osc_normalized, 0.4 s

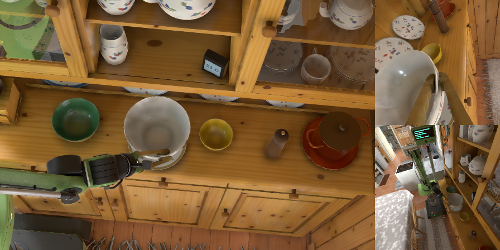R 652 274 164, 62 45 -64, 34 -89 -30, 3. Camera 687 -266 1727, 2 38 -92, 100 8 5

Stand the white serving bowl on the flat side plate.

[-0.012, 0.037, -0.306, 0.001, -0.005, -0.015, 1.00]
